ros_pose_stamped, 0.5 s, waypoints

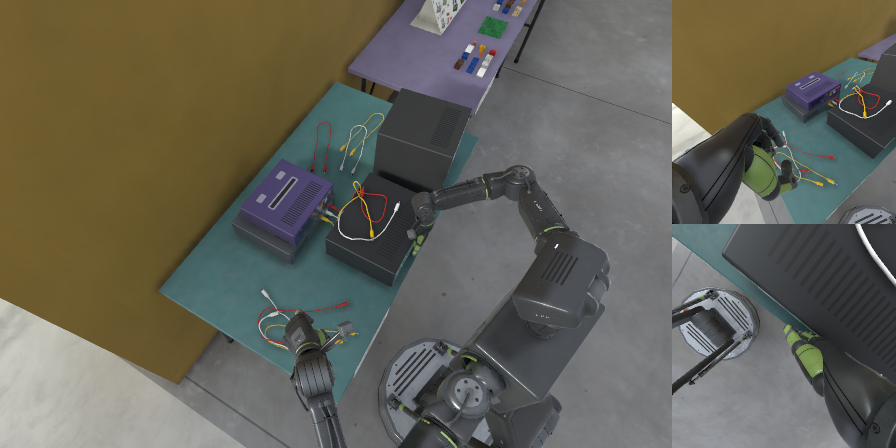R 350 -210 116, -80 -21 -57, 55 14 -82, 29, tips 55 104 75, 27 141 100, 4 155 101, -18 145 98, -40 122 85. L 375 333 420, 1 -42 -91, -100 0 -1, 11, tips 18 -28 106, 17 -66 108, 7 -43 74, -10 -40 66, -21 -40 59. Base. Camera 138 497 1391, 37 -36 -86, -70 -71 0
right_pose: {position: {x: 0.3496, y: -0.2099, z: 0.1157}, orientation: {x: -0.540, y: -0.701, z: 0.369, w: 0.284}}
right_gripper: {position: 0.0290}
right_thumb: {thumb_x: 0.0550, thumb_y: 0.1038, thumb_z: 0.0745}
right_index: {index_x: 0.0265, index_y: 0.1411, index_z: 0.1001}
right_middle: {middle_x: 0.0043, middle_y: 0.1546, middle_z: 0.1007}
right_ring: {ring_x: -0.0175, ring_y: 0.1445, ring_z: 0.0975}
right_little: {little_x: -0.0396, little_y: 0.1224, little_z: 0.0854}
left_pose: {position: {x: 0.3748, y: 0.3327, z: 0.4205}, orientation: {x: 0.689, y: -0.691, z: 0.156, w: 0.150}}
left_gripper: {position: 0.0113}
left_thumb: {thumb_x: 0.0177, thumb_y: -0.0282, thumb_z: 0.1063}
left_index: {index_x: 0.0174, index_y: -0.0658, index_z: 0.1076}
left_middle: {middle_x: 0.0065, middle_y: -0.0433, middle_z: 0.0741}
left_ring: {ring_x: -0.0100, ring_y: -0.0398, ring_z: 0.0663}
left_little: {little_x: -0.0210, little_y: -0.0395, little_z: 0.0590}
base: {forward: 0.0000, left: 0.0000, turn_left: 0.000}

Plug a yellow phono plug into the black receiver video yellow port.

right_pose: {position: {x: 0.3738, y: -0.2026, z: 0.1249}, orientation: {x: -0.552, y: -0.721, z: 0.334, w: 0.253}}
right_gripper: {position: 0.0353}
right_thumb: {thumb_x: 0.0548, thumb_y: 0.1038, thumb_z: 0.0746}
right_index: {index_x: 0.0265, index_y: 0.1436, index_z: 0.0963}
right_middle: {middle_x: 0.0043, middle_y: 0.1666, middle_z: 0.0797}
right_ring: {ring_x: -0.0176, ring_y: 0.1446, ring_z: 0.0979}
right_little: {little_x: -0.0395, little_y: 0.1227, little_z: 0.0850}
left_pose: {position: {x: 0.3767, y: 0.3335, z: 0.4196}, orientation: {x: 0.689, y: -0.691, z: 0.156, w: 0.150}}
left_gripper: {position: 0.0115}
left_thumb: {thumb_x: 0.0177, thumb_y: -0.0283, thumb_z: 0.1063}
left_index: {index_x: 0.0172, index_y: -0.0661, index_z: 0.1074}
left_middle: {middle_x: 0.0065, middle_y: -0.0434, middle_z: 0.0742}
left_little: {little_x: -0.0215, little_y: -0.0396, little_z: 0.0587}
base: {forward: 0.0001, left: 0.0000, turn_left: 0.000}
